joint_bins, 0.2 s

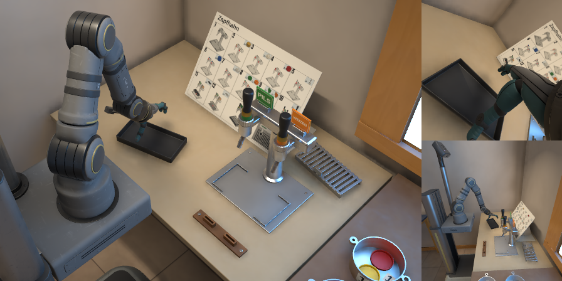R joints -31 30 -2 137 15 -24 -4, 387 172 66, 0 0 -100, 95 30 0, 81, tips 13 -31 89, 18 110 89, 4 111 91. Torso joints 577. Base. Camera -260 -740 1198, 48 48 -73, 72 -70 1

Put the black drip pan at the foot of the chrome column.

129 133 129 126 126 124 129 255 128 131 131 128 126 131 128 125 130 128 128 128 128
